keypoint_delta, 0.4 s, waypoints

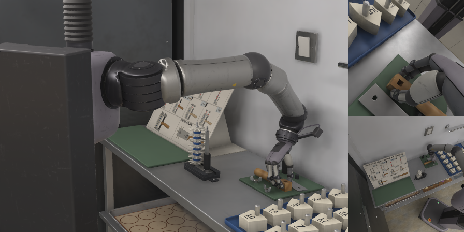R 308 564 1385, 23 97 -13, -86 13 -49, 22, tips 13 20 105, 20 54 106, 6 55 106, -9 34 55. Base. Camera 593, 0 26 97, 100 0 0

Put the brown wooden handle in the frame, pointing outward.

R500500500485502491516497509t503529489i497487495m499487494r500500497 B500500500
